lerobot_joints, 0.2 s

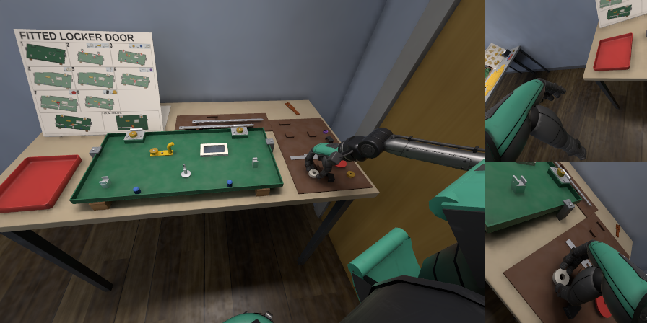R joints 96 110 -115 113 71 -32 13, 374 -493 24, 0 0 -100, 100 -3 0, 24, tips 15 27 124, 23 67 125, 6 65 125, -10 41 58, -21 40 53. L joints 70 106 -49 131 77 -73 51, 399 399 260, 1 -1 -100, -94 -34 -1, 96, tips 15 12 123, 21 -106 124, 4 -106 125, -13 -107 122, -28 -104 102. Torso joints 266. Base. Head -30 40. Camera 118 -43 498, 60 -38 -70, -49 -87 5
{"right_j1.pos": 96.3, "right_j2.pos": 109.7, "right_j3.pos": -114.7, "right_j4.pos": 113.3, "right_j5.pos": 71.3, "right_j6.pos": -31.5, "right_j7.pos": 13.0, "right_grip.pos": 25, "right_thumb_x.pos": 15.0, "right_thumb_y.pos": 27.0, "right_thumb_z.pos": 124.1, "right_index_x.pos": 23.3, "right_index_y.pos": 67.0, "right_index_z.pos": 125.3, "right_middle_x.pos": 6.4, "right_middle_y.pos": 65.0, "right_middle_z.pos": 125.4, "right_ring_x.pos": -9.6, "right_ring_y.pos": 40.6, "right_ring_z.pos": 57.8, "right_little_x.pos": -21.2, "right_little_y.pos": 39.6, "right_little_z.pos": 52.8, "left_j1.pos": 70.0, "left_j2.pos": 105.7, "left_j3.pos": -49.1, "left_j4.pos": 130.8, "left_j5.pos": 77.5, "left_j6.pos": -72.6, "left_j7.pos": 51.4, "left_grip.pos": 100, "left_thumb_x.pos": 15.1, "left_thumb_y.pos": 12.0, "left_thumb_z.pos": 123.1, "left_index_x.pos": 21.1, "left_index_y.pos": -105.7, "left_index_z.pos": 124.2, "left_middle_x.pos": 4.0, "left_middle_y.pos": -106.2, "left_middle_z.pos": 125.3, "left_ring_x.pos": -12.5, "left_ring_y.pos": -106.9, "left_ring_z.pos": 121.5, "left_little_x.pos": -28.1, "left_little_y.pos": -104.4, "left_little_z.pos": 102.2, "t1.pos": 266.5, "forward.pos": 0.0, "left.pos": 0.0, "turn_left.pos": 0.0, "pan.pos": -29.7, "tilt.pos": 39.6}

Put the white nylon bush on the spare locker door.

{"right_j1.pos": 96.6, "right_j2.pos": 112.2, "right_j3.pos": -108.8, "right_j4.pos": 116.2, "right_j5.pos": 74.2, "right_j6.pos": -37.5, "right_j7.pos": 11.6, "right_grip.pos": 10, "right_thumb_x.pos": 15.8, "right_thumb_y.pos": 35.5, "right_thumb_z.pos": 122.2, "right_index_x.pos": 23.3, "right_index_y.pos": 63.0, "right_index_z.pos": 124.3, "right_middle_x.pos": 6.4, "right_middle_y.pos": 61.7, "right_middle_z.pos": 124.2, "right_ring_x.pos": -9.7, "right_ring_y.pos": 40.9, "right_ring_z.pos": 57.2, "right_little_x.pos": -21.2, "right_little_y.pos": 40.6, "right_little_z.pos": 51.8, "left_j1.pos": 70.0, "left_j2.pos": 105.8, "left_j3.pos": -49.2, "left_j4.pos": 130.9, "left_j5.pos": 77.5, "left_j6.pos": -72.5, "left_j7.pos": 51.3, "left_grip.pos": 100, "left_thumb_x.pos": 15.1, "left_thumb_y.pos": 12.0, "left_thumb_z.pos": 123.1, "left_index_x.pos": 21.1, "left_index_y.pos": -105.7, "left_index_z.pos": 124.2, "left_middle_x.pos": 4.0, "left_middle_y.pos": -106.2, "left_middle_z.pos": 125.3, "left_ring_x.pos": -12.5, "left_ring_y.pos": -106.9, "left_ring_z.pos": 121.5, "left_little_x.pos": -28.1, "left_little_y.pos": -104.4, "left_little_z.pos": 102.2, "t1.pos": 266.6, "forward.pos": 0.0, "left.pos": 0.0, "turn_left.pos": 0.0, "pan.pos": -29.6, "tilt.pos": 39.6}
